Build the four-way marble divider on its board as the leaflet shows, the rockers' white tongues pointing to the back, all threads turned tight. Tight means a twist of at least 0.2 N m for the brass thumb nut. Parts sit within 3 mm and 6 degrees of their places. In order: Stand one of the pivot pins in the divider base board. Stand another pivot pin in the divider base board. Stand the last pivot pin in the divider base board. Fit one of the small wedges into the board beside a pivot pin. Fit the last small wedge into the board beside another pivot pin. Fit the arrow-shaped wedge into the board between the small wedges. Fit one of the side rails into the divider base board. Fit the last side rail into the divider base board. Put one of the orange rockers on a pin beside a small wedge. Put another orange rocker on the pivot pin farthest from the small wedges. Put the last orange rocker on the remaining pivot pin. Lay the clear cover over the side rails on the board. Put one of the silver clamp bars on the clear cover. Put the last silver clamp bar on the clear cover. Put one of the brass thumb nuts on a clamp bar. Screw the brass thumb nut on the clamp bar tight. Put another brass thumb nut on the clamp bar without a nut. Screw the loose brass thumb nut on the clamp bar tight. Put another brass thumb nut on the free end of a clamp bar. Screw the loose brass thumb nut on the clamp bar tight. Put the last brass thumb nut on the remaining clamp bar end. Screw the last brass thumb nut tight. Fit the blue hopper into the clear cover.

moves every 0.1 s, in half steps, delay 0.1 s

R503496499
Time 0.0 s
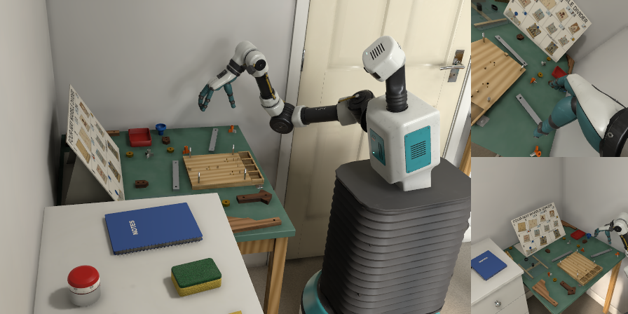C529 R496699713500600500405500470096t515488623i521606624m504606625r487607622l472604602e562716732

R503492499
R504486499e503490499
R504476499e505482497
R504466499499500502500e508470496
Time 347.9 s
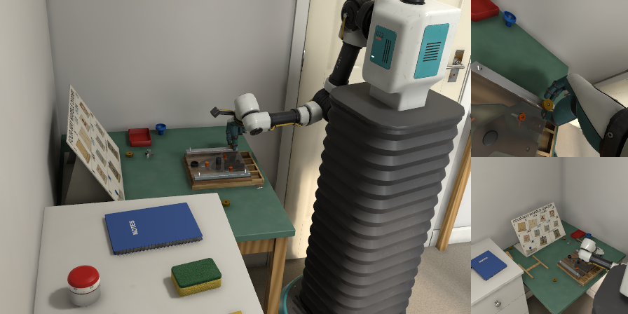C529 R511724686501600500471500596025t514526624i524566625m506567625r490543556l478542551e593680684

R504496499499370502500
R503498499499370502500i500501500r500500503l500498502
R501498498498372499500t500501500l501498503
R501498498498372499500r500499504l501498503
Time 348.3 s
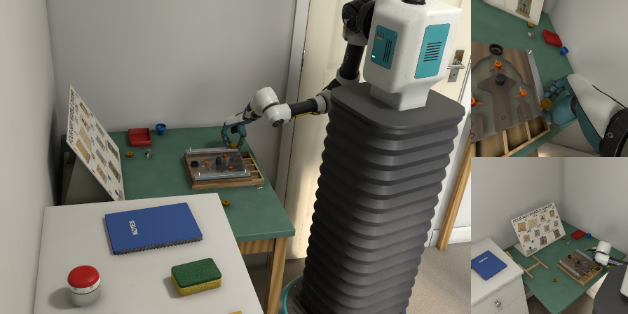C529 R512724686500600501408500539027t514525624i524567625m506567625r490543557l478540552e608676704

R501496496498378499500t501501500r500500504l500499504
R501496496497392501500r500498506
R499496496497402501500l500499503
R499496497498414499500l501500502
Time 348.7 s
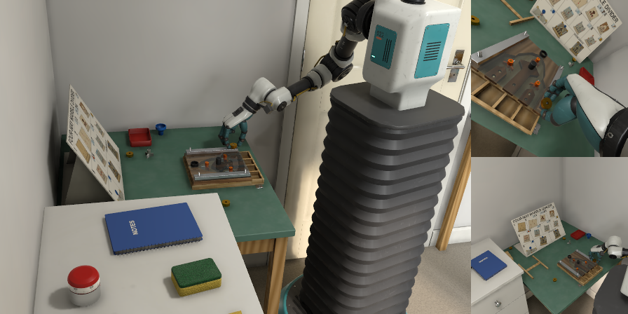C529 R512723686500600501408500461026t515526624i524567625m506567625r490541563l478539557e604660731

R499496497498422499500r500500502l501500502
R501498498498426499500
R500498500498426499500l500500501
R499496497501426498500
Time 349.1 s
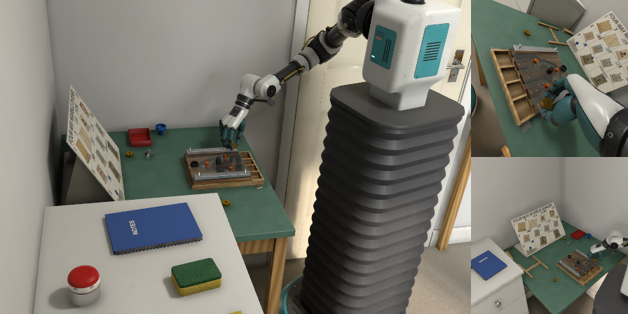C529 R512724686499600501441500419026t515526624i524567625m506567625r490541566l479539559e592647741

R499496497501426498500
R501496496499422497500
R501496498498410499500
R501496496498398499500
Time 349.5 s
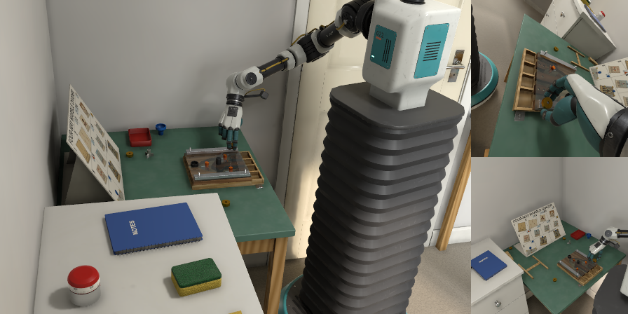C529 R511724686499600501489501401026t515526624i524568625m506567625r490541566l479539559e582646739

R501494496499420497500
hold
R501496498501490498500
R503498499
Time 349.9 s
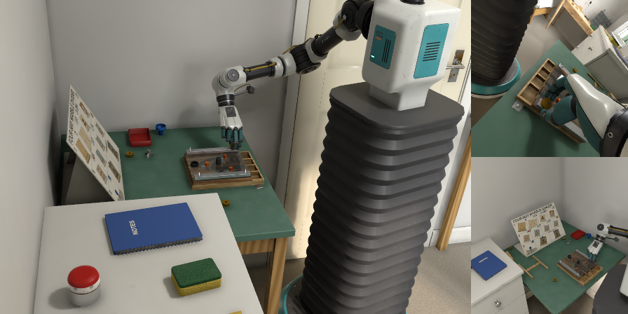C529 R511723686499600500533500405026t515526624i524568625m506567625r490541566l479539559e574654729

hold
R503498499501502498500t500505500i500496500m501496500
R501498498500510500500
R501498498500526500500i500496500m500496500
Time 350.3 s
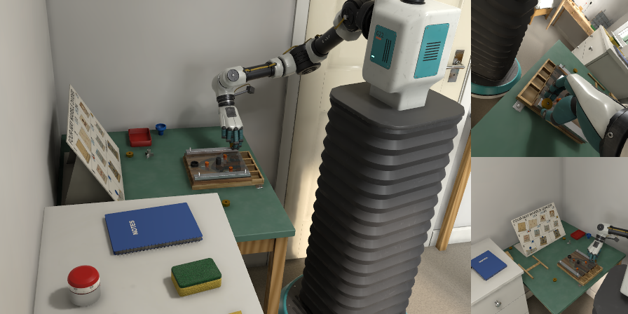C529 R512723686500600500532500405023t515528625i524566625m506565625r490541566l479539559e574654728

R501498498500560500500t501509497i499497499m500498499r500500499
R501498498500588500500t502521492i499492497m499492496r500500497l500501498
R502498501500594500500t504527490i498489496m499489495l501500497
R503496499499584502500t504526490i498488496m499489495r500500497l501501497
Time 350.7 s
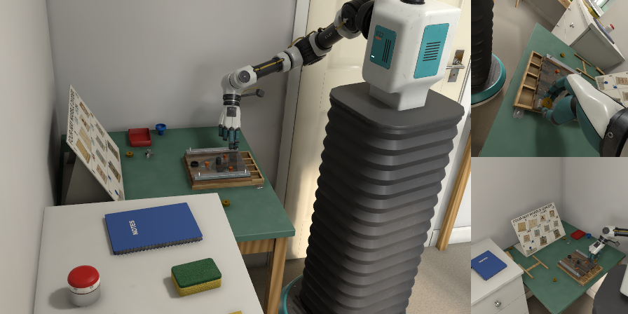C529 R511724686500600500489500401019t514531624i524564625m506564625r490541564l479539558e579648736

R501496496500576500500t504527489i498486495m500487494r500500497l501501498
R499496496500574500500t504526490m500488495l500500498
R499496496499574502500t504525490i498487495r500500497l500500498
R499496496501574503500t504524491i498488496m499489496l500500498
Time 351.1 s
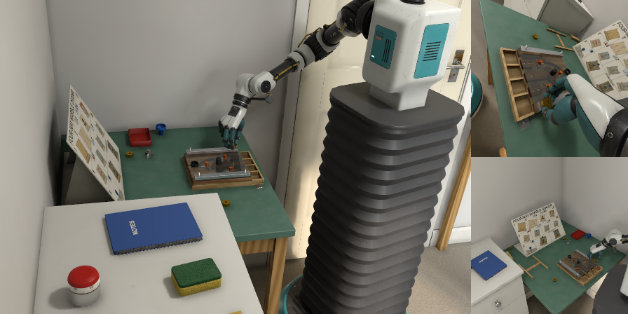C529 R512724687501600500441500420018t514531624i524564625m506564624r490541561l479540555e588645742

R499496496501574503500t504522492i498489497m500491496r500500497l500501498
R499496496502584501500t503521492m500491496l500501498
R499496496502594501500t503520493i498490497r500501498
R497496495502606501500t503519494m499492497l500501499
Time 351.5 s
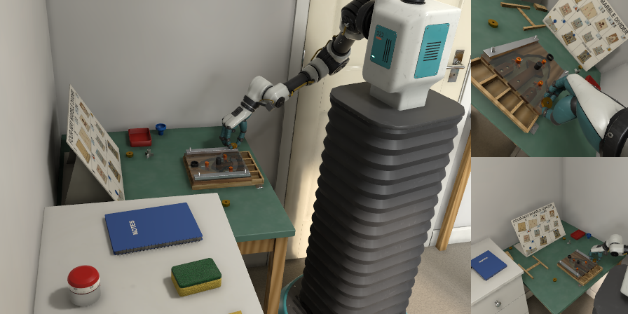C529 R512724686501600500408501462018t515531624i524565625m506564624r490541558l479541552e601655736

R497496497502616501500t503518494r499501499l500501499
R497496497502624501500r499501499
R496496499502628501500i499491497m500493497
R496496499502630501500
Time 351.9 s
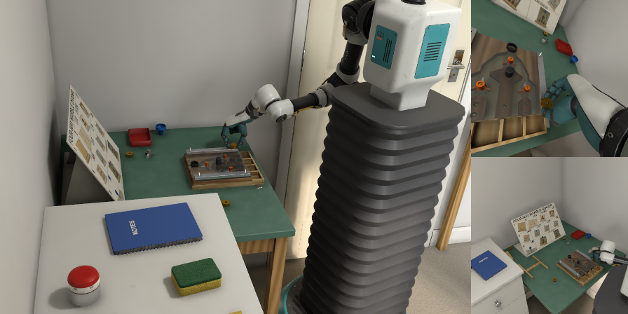C529 R512724686500600499408501539018t515530624i524564625m506563624r490542557l478542551e609672712

R496496499504630499500t502520493r500501499
R496496499503630499500
R496496499503630499500t502523492i498491497
R498494499503612497500m500493497
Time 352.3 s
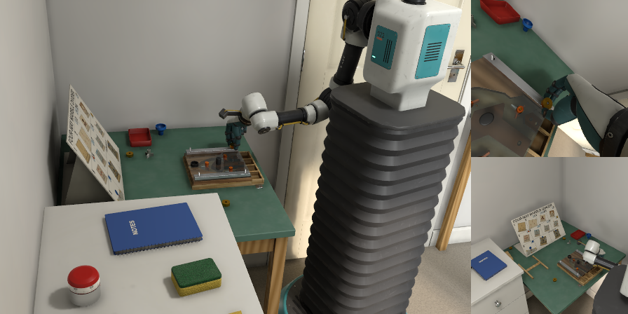C529 R512724686499600499472501596018t514530624i524563624m506563624r490543556l478542551e598680688

R498494499503568497500t504524491i498491497m500492497
Rt505524491i498490497m500491496
hold
hold
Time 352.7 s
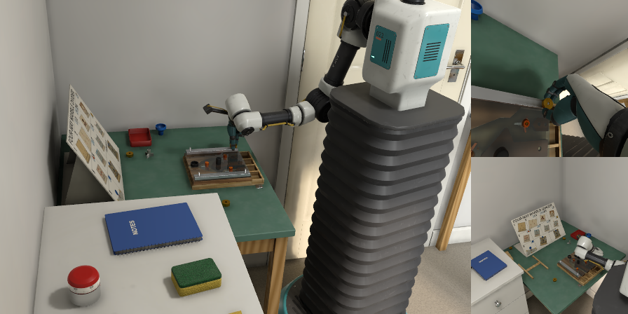C529 R511724686500600499512501599018t514530624i523563624m506564624r490543556l478542551e586679681

R502494501502490501500t503515495i499494498m500494497
R502494501502476501500t500503500i500499500m500499500
R502496501500440500500t499498500i500502500m500502500
R500496500500404500500i500502500m500503500
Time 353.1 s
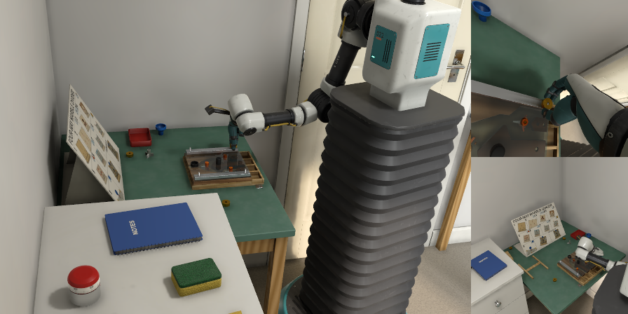C529 R511724686500600500501500600021t514528624i523564625m506564624r490543556l478542551e588679682

R502496501500384500500m500502500
R502496501502382501500
R503496499502380501500i500499500
R503498499502380501500
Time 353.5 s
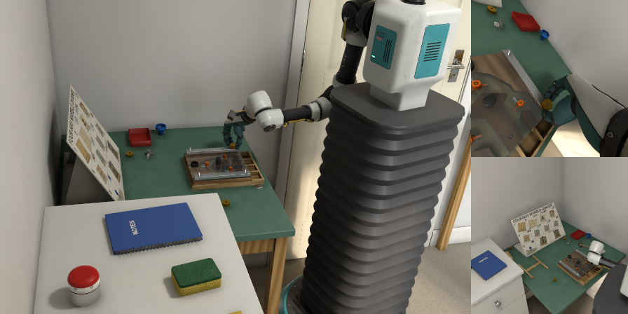C529 R511724686500600500431500572025t514526624i523565625m506566624r490543556l478542551e603679693

R501496498500380500500t500502499
R501498498498380499500
R501496498498382499500
R501496498497388501500
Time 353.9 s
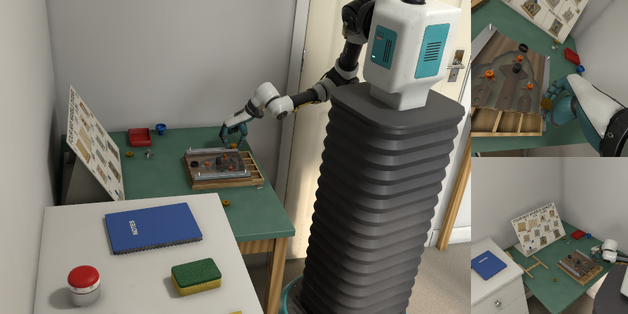C529 R512724686501600501400501499024t514527624i523565625m506566624r490543556l478542551e608669718

R499496496497400501500
R501498496498414499500i500498499
R501498498500422500500
R500498500500426500500i500498499
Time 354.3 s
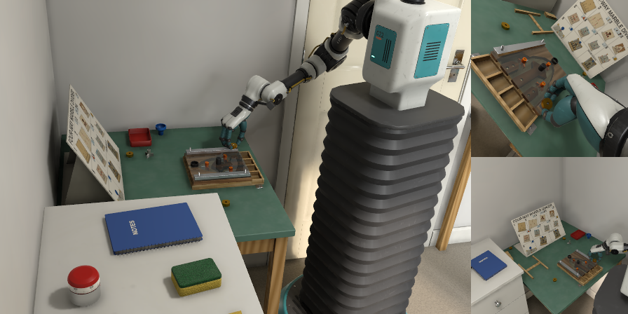C529 R512724686500600500421500438023t514528623i523565624m506566624r490543556l478542551e598653737

R498498499500426500500t499500501
R498496499501428498500
R498496499501424498500i500498500
R500496500499418497500i500497500
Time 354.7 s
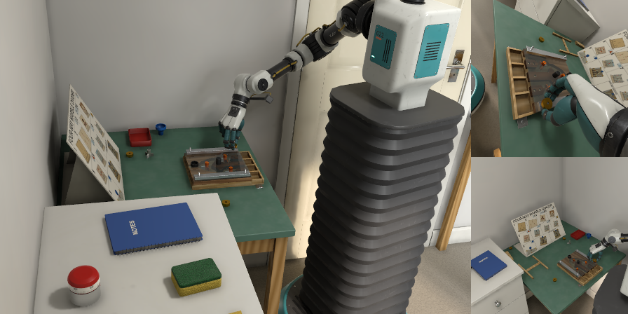C529 R511724686499600501460501408024t513527624i523566624m506566624r490543556l478542551e587645742

R501496498498410499500
R501496498498402499500i499496499
R501496498501396498500
R501496498501388498500
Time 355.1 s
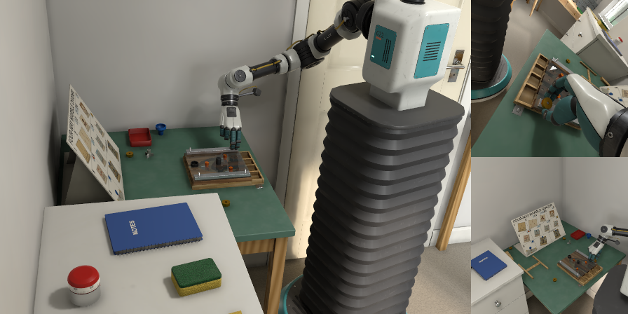C529 R511724686499600500521500402023t513527624i523565625m506566624r490543556l478542551e578651734

R501496498501382498500
R503494499501404498500
R503494499501446496500i500496499
Ri500496499
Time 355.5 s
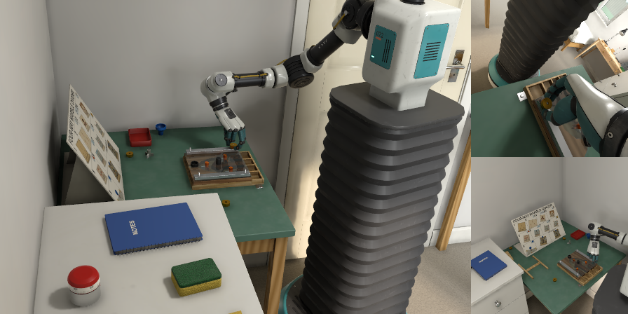C529 R511724686499600499578500438023t513527624i523565625m506566624r490543556l478542551e567662714

Rt501500499
hold
Rt502504500i500501500m500497501r500497510l501497509
R501496498502508501500t502503501i500503501
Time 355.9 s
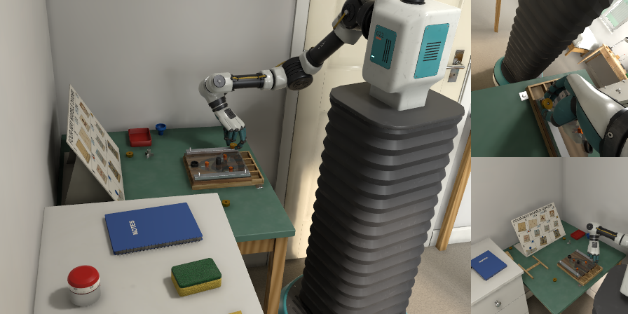C529 R512724686500600499580499440023t514527624i523564624m506566624r490543556l478541551e566662711

R501498498500522500500t501503501m500501501
R501500498500558500500t502513496i499493498m500494497r500501501l500501501
R503498499499592502500t503527489i498485496m499487494r500500497l500500498
R504496499500610500500t504535483i498481493m499483492r500500497l501500497
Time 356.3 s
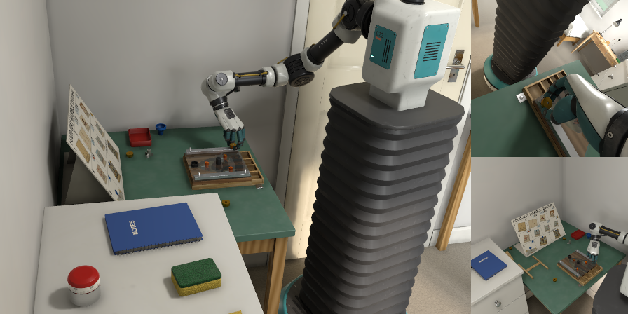C529 R511724686500600500562500422019t514531624i523565625m506564625r490540565l479539559e568661715

R504496499500612500500t505531485i498483494m499486493r500500497l501500497
R503496497497602501500t506531486i498482494m500484494r500500497
R503496497499594502500t506529487m500485494l501500498
R503496497499588502500t506527489i497484495m500486495r500500497l500500498
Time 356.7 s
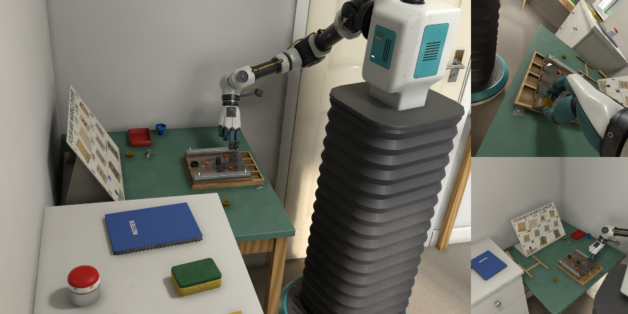C529 R511724687500600500494500400016t513533623i524564625m506563625r490540561l479539556e579650735

R501496496500582500500t506524491i497487496m500488495l500500498
R501496496499576502500t505520493i498489497m500490496r500501497l500500498
R501496496499576502500t504516495i499491497m500493497l500501498
R501496496499576502500t503514496i499492498m500494498r500501498
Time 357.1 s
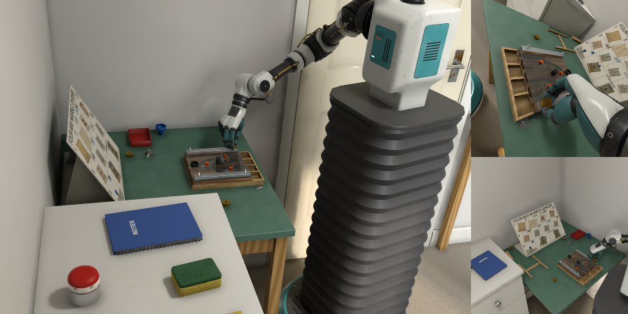C529 R511724687500600500443500418017t514532624i524565625m506563625r490540558l479539553e588645742

R501496496499580502500t503513496m500495498r500501499l500501499
R501496496502582501500r500501499l500501499
R499496496502590501500t504515496m499494498
R499496496502602501500t504517495i498491497m499493497r499501499l500501499
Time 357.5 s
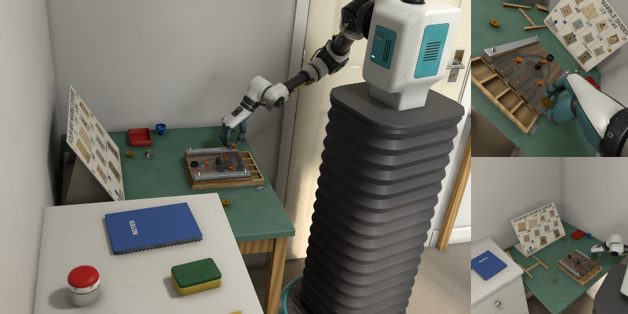C529 R512724687501600500409501459018t514531624i524565625m507563625r490541557l478541552e601655736

R499496496501614503500t504518494i498490497r499501499
R497496495502620501500t503517494i498491497r500502499
R497496497502622501500
R497496497502622501500t503518494i499490497r500501500
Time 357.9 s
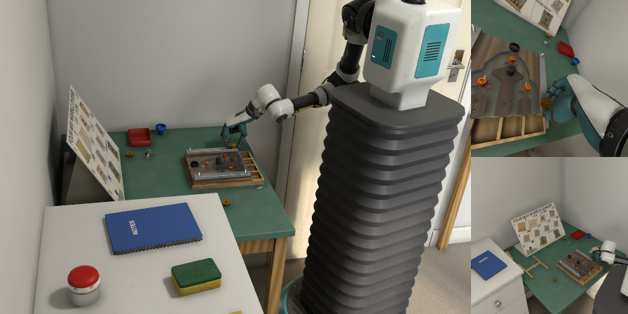C529 R512724686500600499406501535018t514531624i523564625m506562625r490543556l478542551e609672714

R497496497502606501500t504521493i499490497m500493497
R497496497503590499500t504522492
R496496499503556499500
R498494499503528499500t505521493
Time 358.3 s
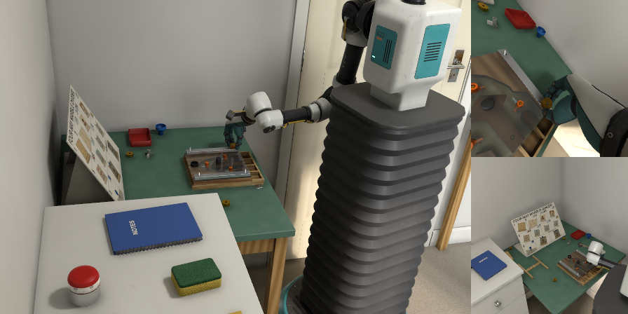C529 R512724686500600499449501586017t513531624i524564625m506562624r490543556l478542551e602679692

R498494499
hold
Rt505520493m500494498
R498496499502496501500t503513496i499494498m500496498
R498494499500488500500t501503500i500499500m500499500
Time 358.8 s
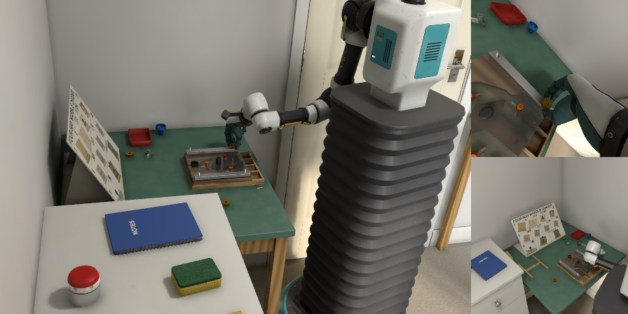C529 R512724686501600500454500589017t513530624i524563625m506562624r490543556l478542551e600680689

R498494499500472500500t500499500i500502500m500502500
R498494499500442500500t500497500i500504500m500504500
R499496497500418500500t500497500i500504500m500504500
R503498499500404500500t500498499i500502500m500503500
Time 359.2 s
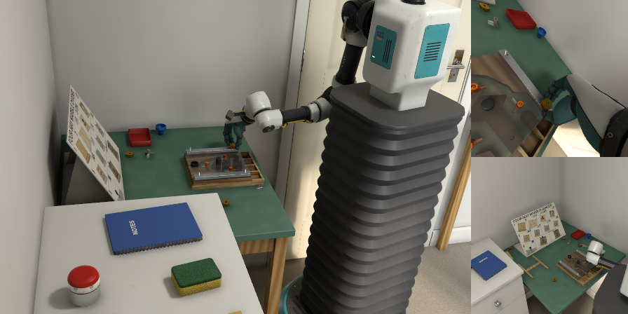C529 R511724686501600500438500578023t513527625i524565625m506564625r490543556l478542551e603679693

R503498499499402502500
R503496499499402502500
R501496496500402500500m500501500r500498502l500499502
R502498494498402499500t501500500i500501500r500499503l500499503
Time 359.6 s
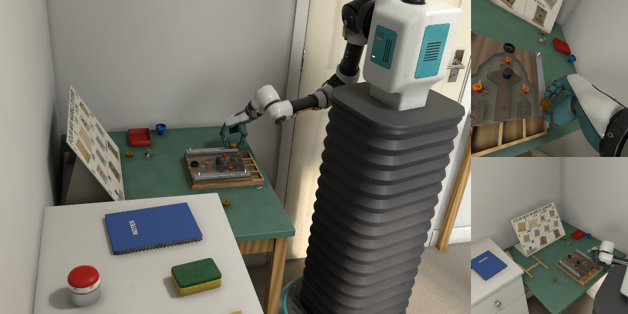C529 R511724686500600501403500524027t513525624i524568625m506567625r490543556l478542551e609672713

R502498494498414499500t501500501m500501501r500498507l501497504
R499496496497448501500m500501501r500500505l501499505
R499496496r500499503
R501498496500496500500t501500500r500500502l500500503
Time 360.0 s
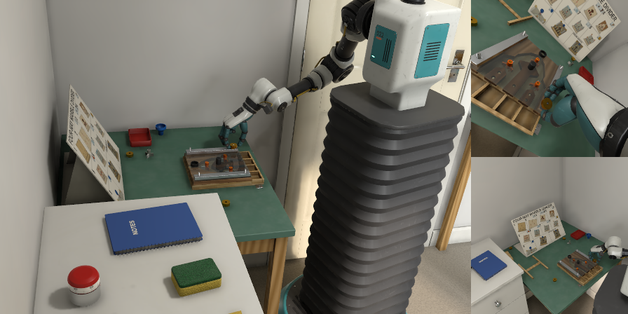C529 R512723686500600501405500469029t514525624i524568625m506568625r490541562l479539555e604660731

Rr500500502
Rr500500502l500500502
hold
Rr500499501
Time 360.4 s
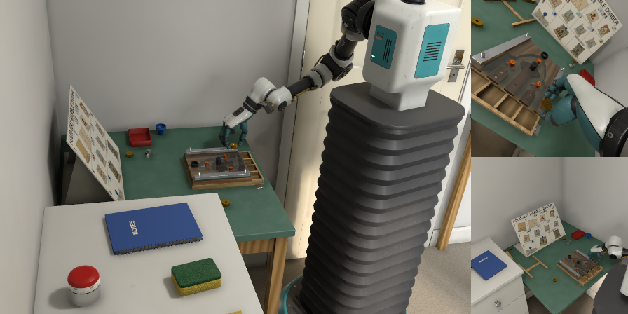C529 R512723686499600500406500467029t515525624i524568625m506568626r490541565l478539559e604659731

R499500497r500499501
hold
hold
R499498497
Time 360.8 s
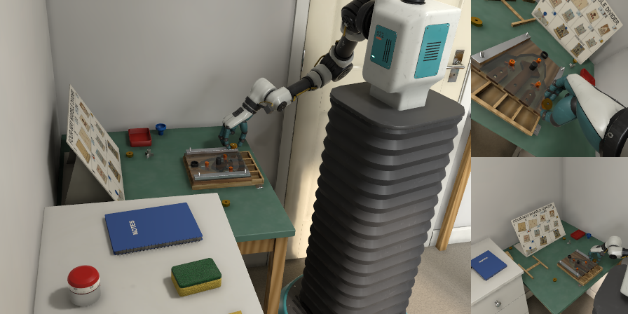C529 R512724686500600500406500467029t515525624i524568625m506568626r490540566l478539559e604660731

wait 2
R501500496t500502500i500499500m500497500
Rt500505500i500496500m500494500
hold
R501498496t500505500i500496500m500494500
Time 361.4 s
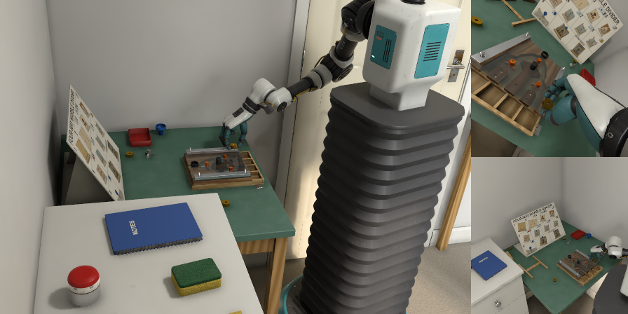C529 R512724686500600500406500467023t515527624i524566625m506565626r490540566l478539559e604660731

Rt500499500i500496501m500499500
Ri500496500m500500499
R501498498500502500500i500495500
R501498498500504500500t501510498i499495499m500494498
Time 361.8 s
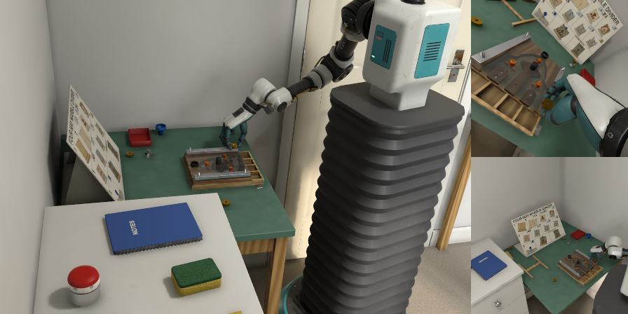C529 R512724685499600500406500467022t515526625i524562626m506565626r490540566l478539559e604660731

R501498498500510500500t502527492i498488496m500486495r500500498l501500498
R501498498500518500500t504536485i497482493m499481492r500500497
R501498498500528500500t503532487i497484493m499483492r500500497l501501497
R499498497500536500500i496483494m499481492r500500497
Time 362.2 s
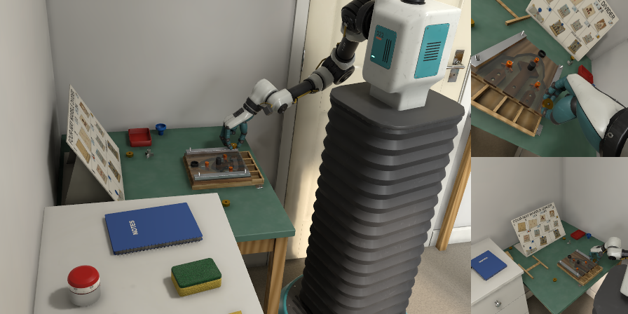C529 R512724685499600500403499476016t515531624i525560626m506563626r490540563l479539558e605662729

R498498499501542498500i496484493r500500497l501500498
R498498499501548498500r500500497l500500498
R500498500500548500500
R500498500502544501500t504536484i497483493m499480490r500501497l500500498
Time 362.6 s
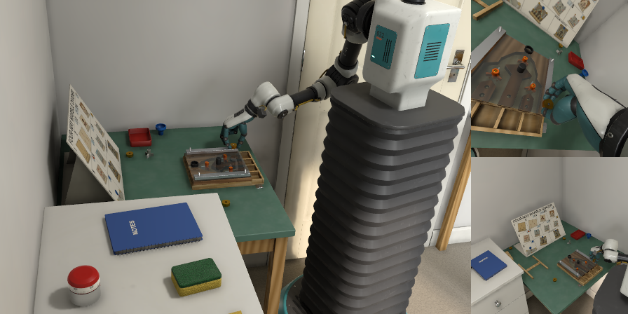C529 R511724685500600500400500506016t515530624i524560625m506563626r490540560l479540555e608668720

R500498500502528501500t504532486i497485494m499482491l500501498
Rr500501498l500501498
Rt505536484i496483493m498479490r500501498l500501498
Rt505540480i496481491m499478488
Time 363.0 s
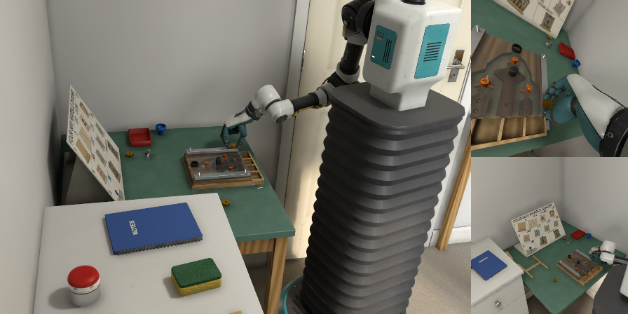C529 R511724685500600500402499522016t515530624i524560625m506563626r490541557l478541552e609672713

Rt505543477i496478490m499476487r499501499l500501499
R502498501501512498500m503478488r499501499
R502498501501532498500t501542477i500475489m504480489r499502499
R503498499500548500500i503474489
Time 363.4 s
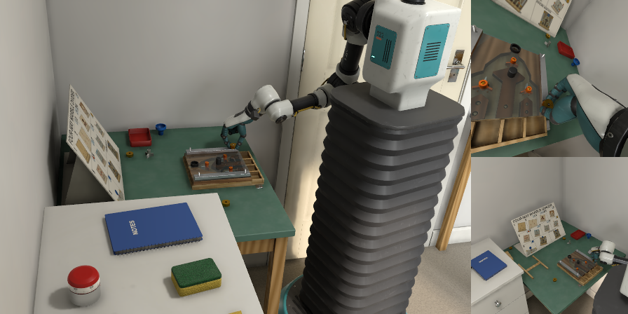C529 R511724685500600500404500527015t520531624i517562625m504560625r490542556l478542551e609672712

R503498499500554500500t498542478i500475489
R501498496500544500500t497538481i495480492m500481490
R501498498i494485493m500479489
Rt501538481i494489495m501477488
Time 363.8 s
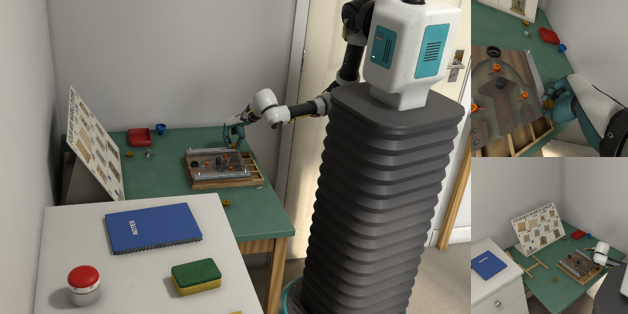C529 R511724685500600500417500556012t515532624i525556624m502563626r490543556l478542551e608677701

Rt503541478i496485493m504475486
hold
R503498503501504498500t501541478i496483492
R503498503503522499500m500475486
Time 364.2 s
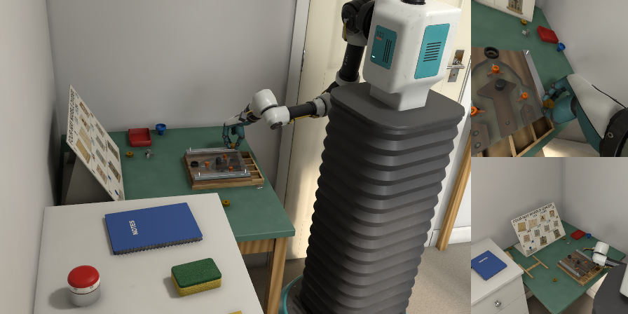C529 R511724685500600500418500557013t516532624i524557624m505563626r490543556l478542551e607677700

R505498504503540499500
R505498504500552500500i495484493
R504498506500552500500
R504498506501534498500
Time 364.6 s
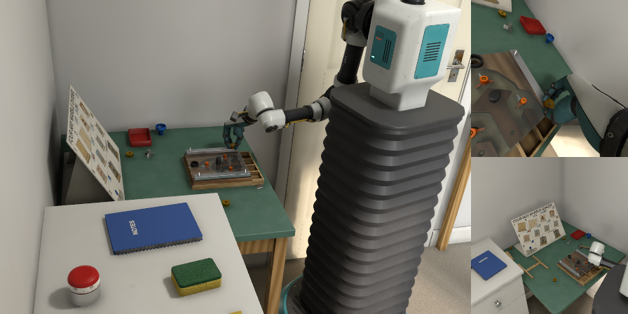C529 R511724685499600500437500577013t513532624i525556624m505564626r490543556l478542551e604679694

hold
R508496507501502498500t506541479i496486494m500472485
hold
hold
